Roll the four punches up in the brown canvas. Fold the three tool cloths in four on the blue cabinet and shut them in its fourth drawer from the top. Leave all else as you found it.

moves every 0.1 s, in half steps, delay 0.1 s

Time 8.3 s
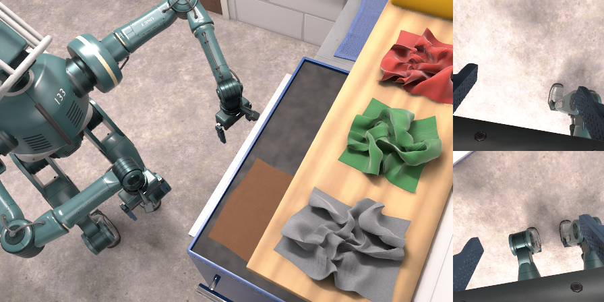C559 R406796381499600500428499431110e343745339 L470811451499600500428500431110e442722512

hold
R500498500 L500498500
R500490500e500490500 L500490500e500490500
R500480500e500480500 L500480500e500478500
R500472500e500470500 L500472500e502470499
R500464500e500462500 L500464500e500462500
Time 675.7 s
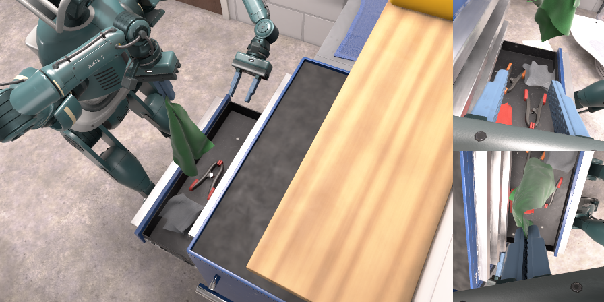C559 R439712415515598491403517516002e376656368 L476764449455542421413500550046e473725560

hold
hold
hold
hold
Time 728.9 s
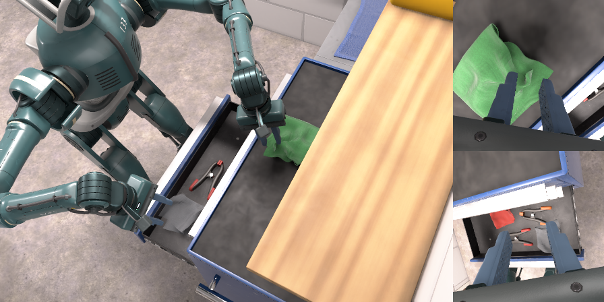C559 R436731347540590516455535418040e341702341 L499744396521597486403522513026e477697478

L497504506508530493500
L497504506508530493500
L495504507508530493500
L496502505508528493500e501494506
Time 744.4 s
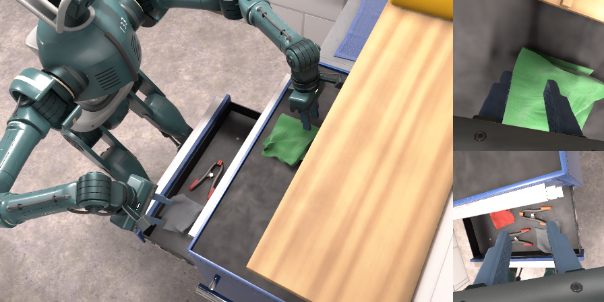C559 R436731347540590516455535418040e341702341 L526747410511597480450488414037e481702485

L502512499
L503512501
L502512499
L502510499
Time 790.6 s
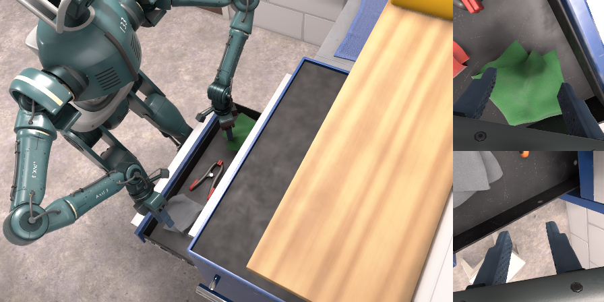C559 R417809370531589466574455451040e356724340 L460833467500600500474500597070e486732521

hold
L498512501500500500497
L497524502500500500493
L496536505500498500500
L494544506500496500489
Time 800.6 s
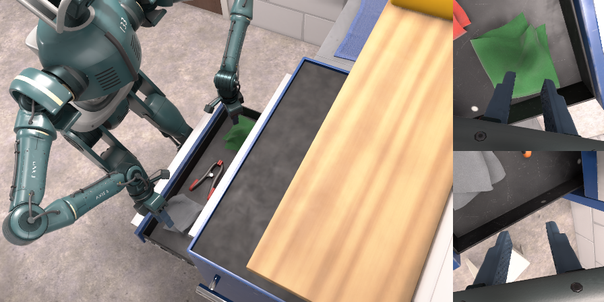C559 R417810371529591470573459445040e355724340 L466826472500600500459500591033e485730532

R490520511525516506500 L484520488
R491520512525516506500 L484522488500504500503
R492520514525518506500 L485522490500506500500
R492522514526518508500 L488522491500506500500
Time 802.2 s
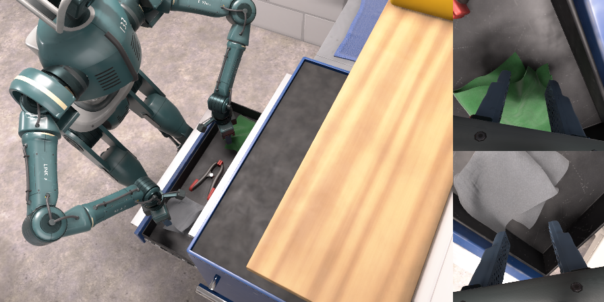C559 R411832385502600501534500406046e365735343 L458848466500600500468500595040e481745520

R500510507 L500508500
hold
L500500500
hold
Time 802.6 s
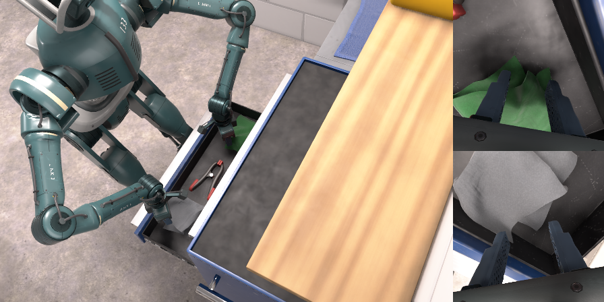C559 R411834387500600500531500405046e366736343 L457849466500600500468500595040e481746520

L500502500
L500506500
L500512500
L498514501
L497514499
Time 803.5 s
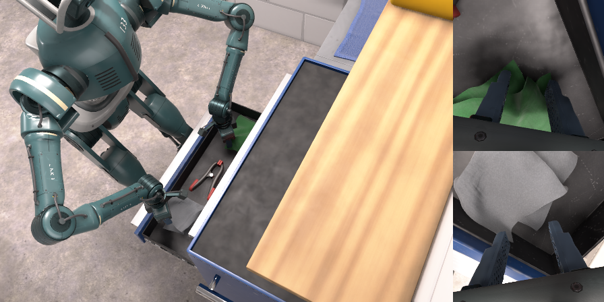C559 R411834387500600500531500405046e366736343 L457852466500600500467500594040e480748519

hold
L500502500
L500504500
L500504500
L500504500
L500506500
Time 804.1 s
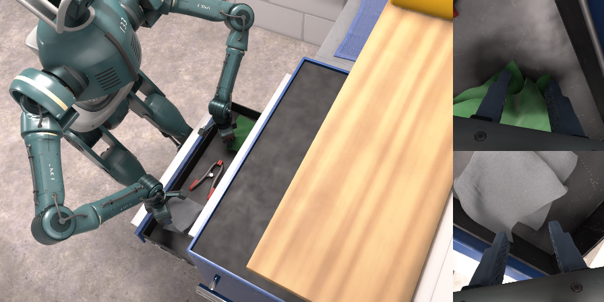C559 R411834387500600500531500405046e366736343 L457853466500600500467500594040e480749519

L500506500
L500500500
hold
hold
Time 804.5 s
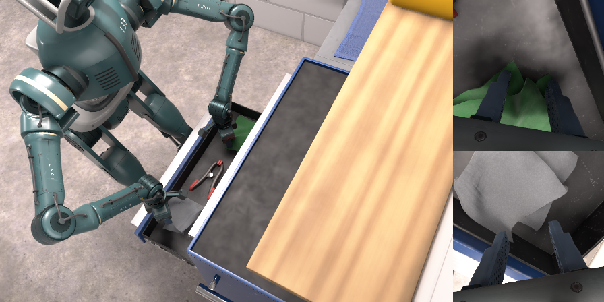C559 R411834387500600500531500405046e366736343 L457853466500600500467500594040e480749519

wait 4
L500502500499502498500
L500504500
L500506500
hold
L500506500498500501500
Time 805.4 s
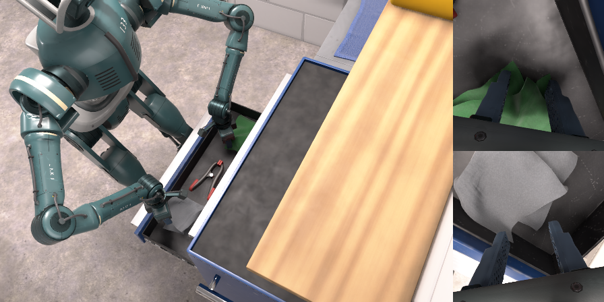C559 R411834387500600500531500405046e366736343 L457853466501600500468500595040e480749518

L500506500498500501494
hold
hold
hold
L500506500498500501497
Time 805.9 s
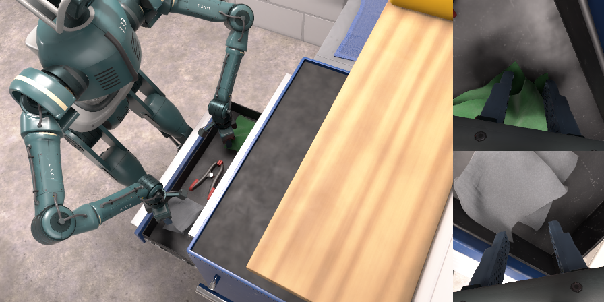C559 R411834387500600500531500405046e366736343 L457853466500600500468500595035e480749519

hold
L502506499499500498496
hold
L500506500498500501496
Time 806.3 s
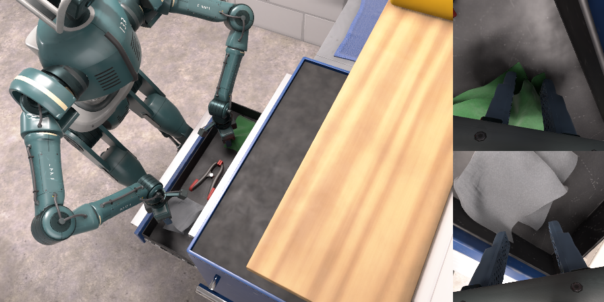C559 R411834387500600500531500405046e366736343 L457853466501600500468500595028e480749518

hold
L500504500498500501495
L500506500
L502506499499500498497
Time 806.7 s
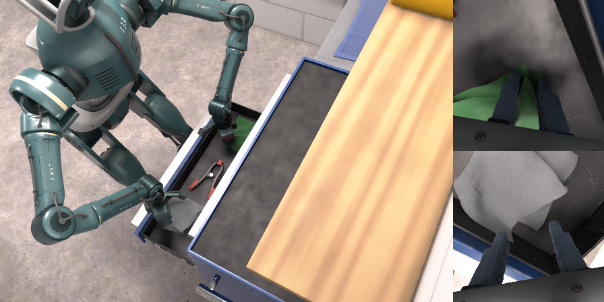C559 R411834387500600500531500405046e366736343 L457853466500600500468500595020e480749519

hold
L500506500498502501495
hold
L500506500500500500500
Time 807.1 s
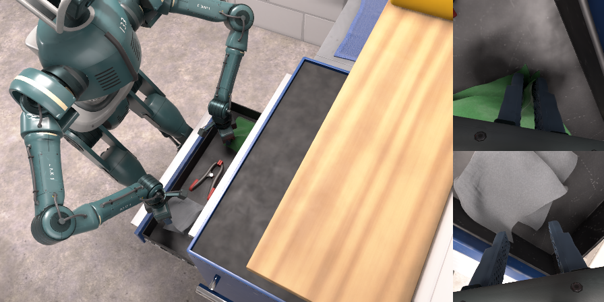C559 R411834387500600500531500405046e366736343 L457853466500600500468500595013e480749519

hold
hold
L500500500
L500494500498500501503
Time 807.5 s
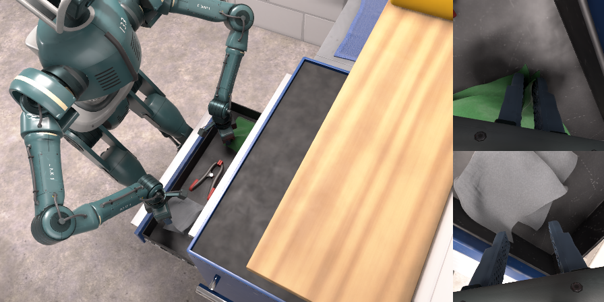C559 R411834387500600500531500405046e366736343 L457853467500600500468500595012e480749519

L502488499498500501503
L502482499500498500505
L497476499
L496472500500500500504
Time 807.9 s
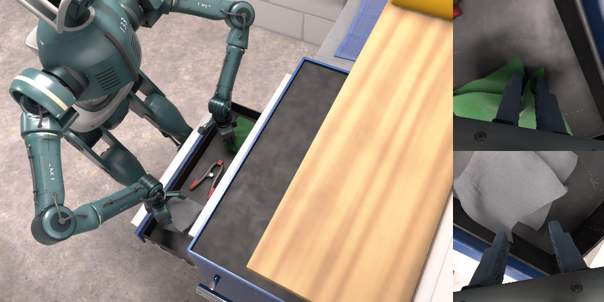C559 R411834387500600500531500405046e366736343 L457849466500600500467500595018e481747520

L496468500
L497462499500498500503
L502460503500494500500
L509456508500490500503
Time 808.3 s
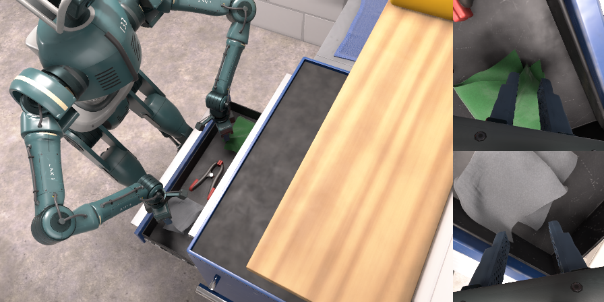C559 R411834387500600500531500405046e366736343 L457841467500600499466501594023e482743523

L517452513500488500500
L525448515500488500503
L531446521500490500500
L535444524501490502500
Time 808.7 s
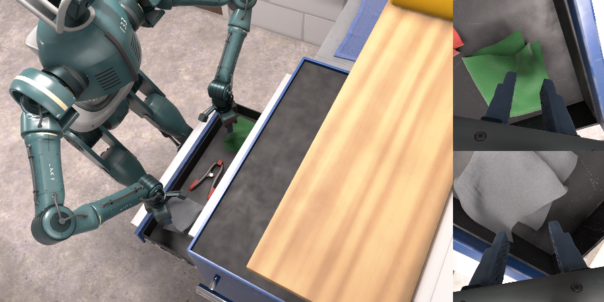C559 R411834387500600500531500405046e366736343 L462830470500600499458501591029e484735531

L533452520501492502500e502460536
L525466515500494500500e501470525
L512484509
hold
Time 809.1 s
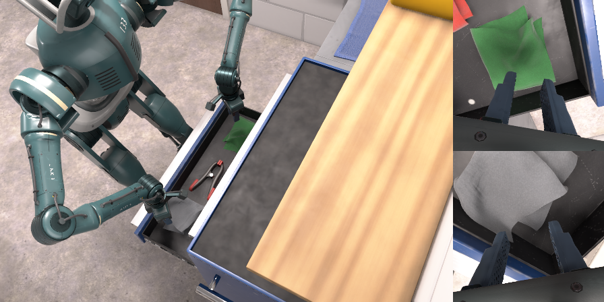C559 R411834387500600500531500405046e366736343 L468822474500600499453501588029e484729537

L500500500
hold
R500502500500500500503
R501510502
R502518503500498500504
R505528504
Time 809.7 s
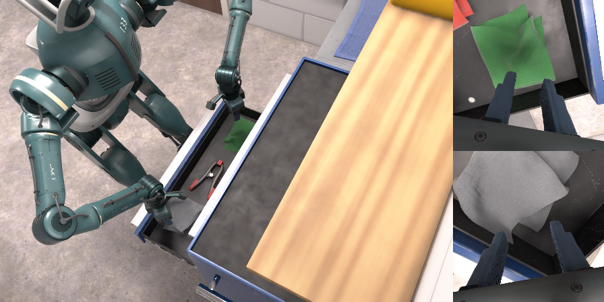C559 R411836387500600500531500405052e367737344 L468822474500600500453500588029e484729537

R505534504500496500504
R505534504
R502532503498496501500
R501528502
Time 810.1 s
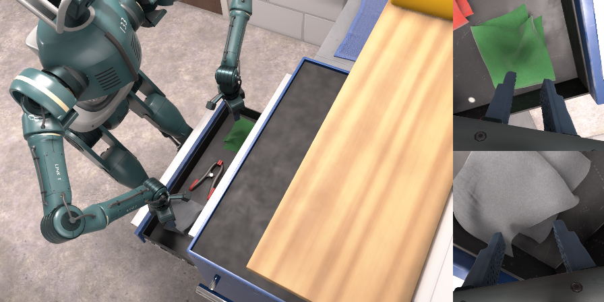C559 R412844388500600500534500406056e370742346 L468822474500600500453500588029e484729537

R501526502
R501522502
R499520503
R500516500
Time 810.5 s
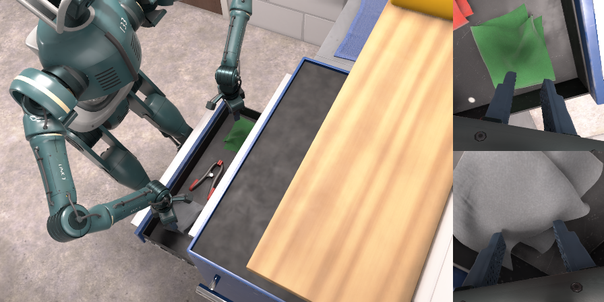C559 R412849389500600500534500406056e372745348 L468822474500600500453500588029e484729537

R500510500
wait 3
R500500500
R500502500
R500506500
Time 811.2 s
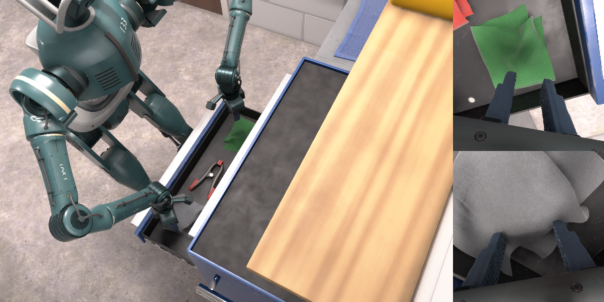C559 R412850389500600500534500406056e372746348 L468822474500600500453500588029e484729537

R501508502
R501508502502500499500
R502508499
R502508499
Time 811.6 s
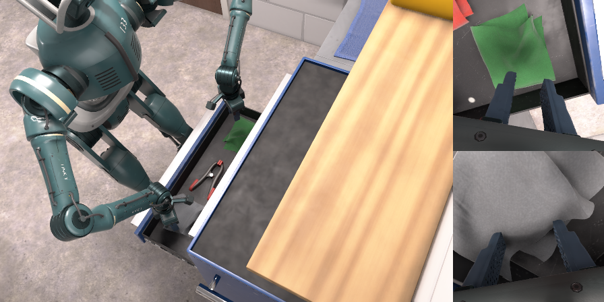C559 R412852389500600500534500406056e372747349 L468822474500600500453500588029e484729537

R500510500
R500498500
hold
R500502500
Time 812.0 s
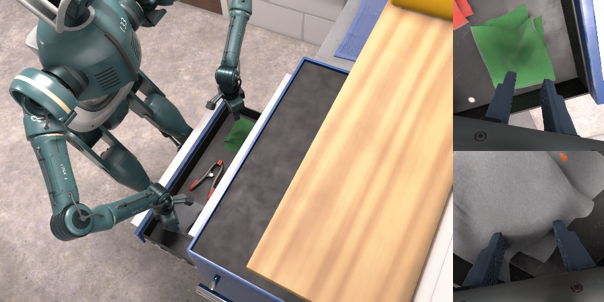C559 R412852389500600500534500406056e372747349 L468822474500600500453500588029e484729537

hold
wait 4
R502502499
R503502498499500503500
R507502496
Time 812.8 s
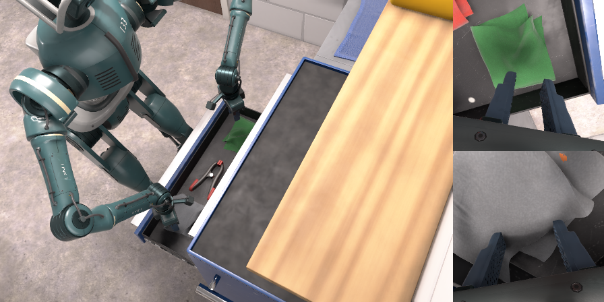C559 R412852389500600500534500406056e372747349 L468822474500600500453500588029e484729537

R508502493
R508502493
R509502495
R509502495
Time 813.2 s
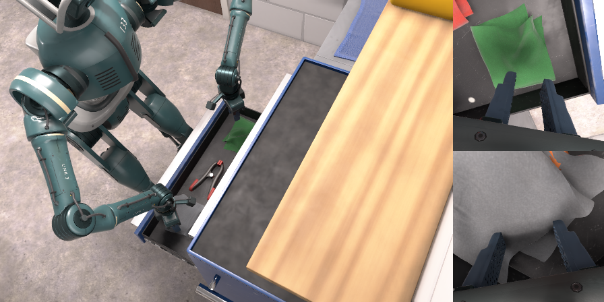C559 R414852388499600500534500406056e373747349 L468822474500600500453500588029e484729537

R509502495
R507502496
hold
hold
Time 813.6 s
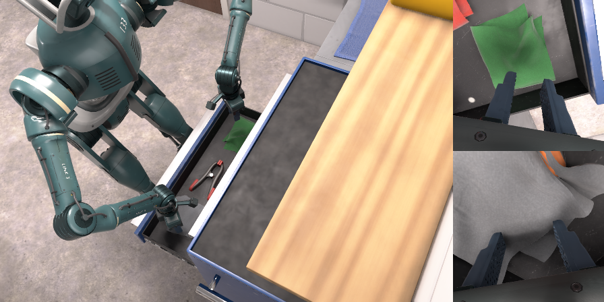C559 R415852387499600500534500406056e374747349 L468822474500600500453500588029e484729537

R502496499
R499488498499500498500
R500482500
R498480501
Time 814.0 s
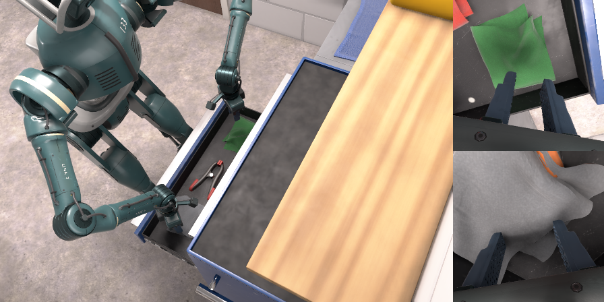C559 R415850387500600500534500406056e373745348 L468822474500600500453500588029e484729537

R495482503500502500500
R490488506
R488492507
R489496504
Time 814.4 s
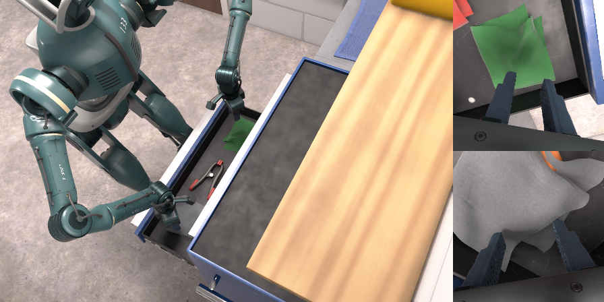C559 R414847388500600500533500406056e371744347 L468822474500600500453500588029e484729537

R493498504
hold
hold
hold
R497510499
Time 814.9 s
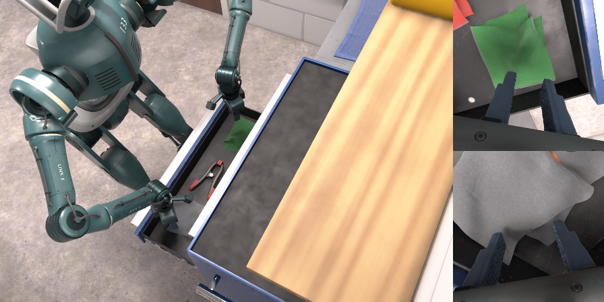C559 R413847388500600500533500406056e371744347 L468822474500600500453500588029e484729537

R494518501502498499500
R493520500
R494518501
R496510500
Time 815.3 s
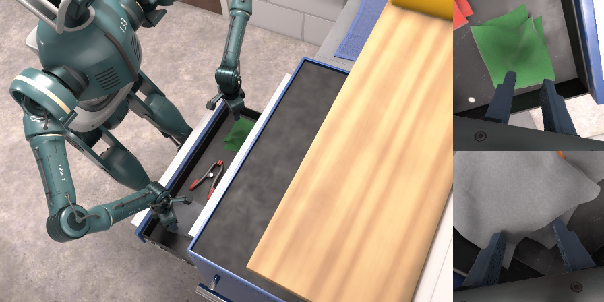C559 R411850388500600500534500406056e370746348 L468822474500600500453500588029e484729537

hold
hold
hold
R500502500
hold
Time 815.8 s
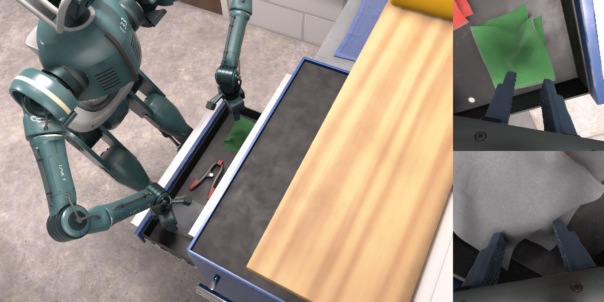C559 R411851388500600500534500406056e370746348 L468822474500600500453500588029e484729537

R501504502
R501508502
R500508500
R500508500
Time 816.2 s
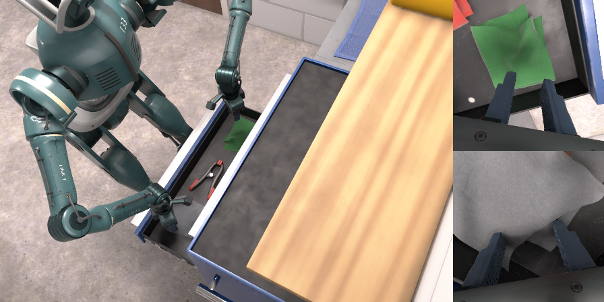C559 R411852388500600500534500406056e370747349 L468822474500600500453500588029e484729537

R500508500
R500500500
hold
hold
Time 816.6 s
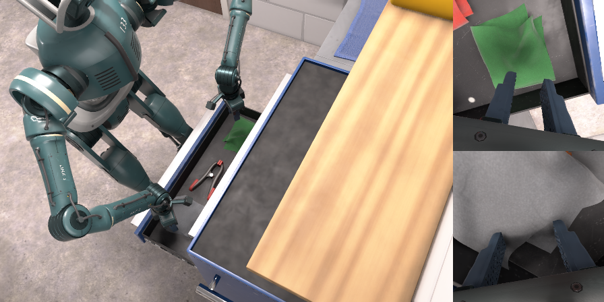C559 R411852388501600500534500406056e370747349 L468822474500600500453500588029e484729537

hold
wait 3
R500502500498500501500
R499504498
R499506498
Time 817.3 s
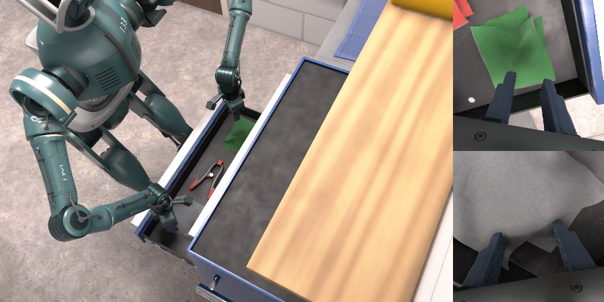C559 R411853388500600500534499406056e371747349 L468822474500600500453500588029e484729537

hold
hold
R500506500501500502493
hold
hold
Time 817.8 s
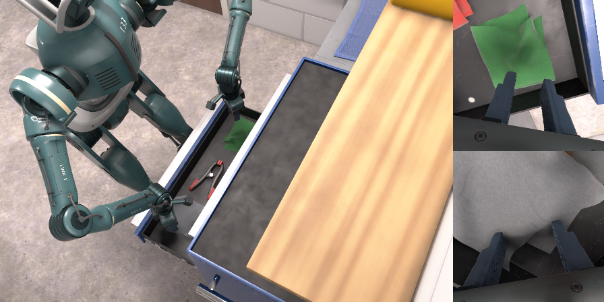C559 R411853388500600500534500406049e371747349 L468822474500600500453500588029e484729537

hold
R498506501500500500497
hold
R497506502501498502494
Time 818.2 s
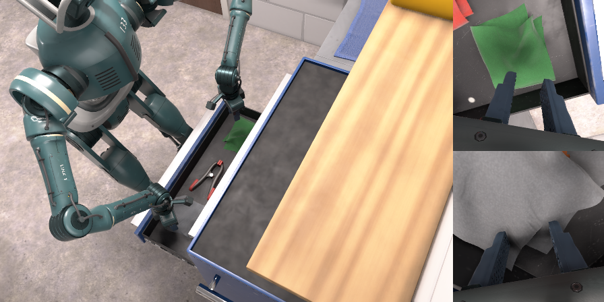C559 R411853388501600499534499406046e371748349 L468822474500600500453500588029e484729537

hold
R497506499501500502496
hold
R497506502501500502495
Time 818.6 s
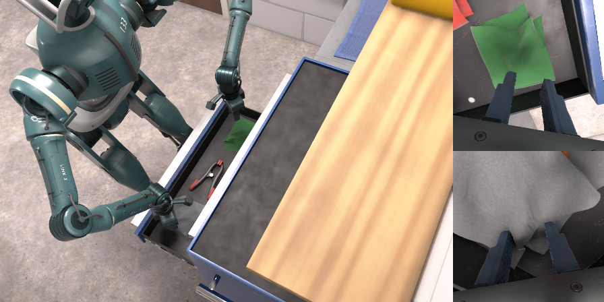C559 R411853388500600499534499406038e371747349 L468822474500600500453500588029e484729537

hold
R497508502501500502495
hold
R496506500501500502495
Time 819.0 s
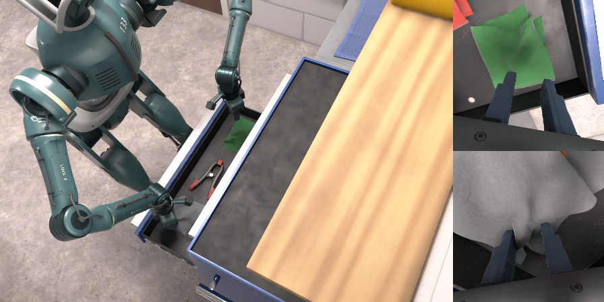C559 R411853388500600499534499406029e371748349 L468822474500600500453500588029e484729537

hold
R498506501501500502495
hold
R497508499500500500495
